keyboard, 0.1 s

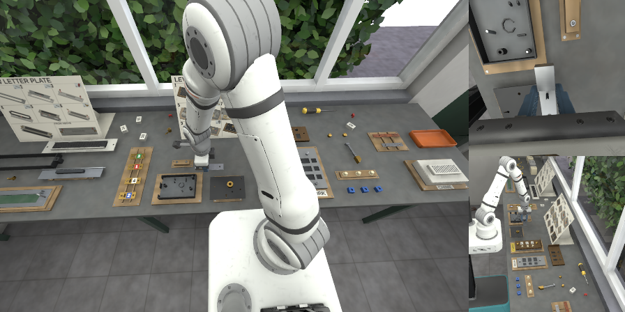R -119 663 379, 0 100 1, -2 -1 100, 29. Base. Camera 742, 0 84 54, 100 0 0

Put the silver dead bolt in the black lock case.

> a20 s12 x29
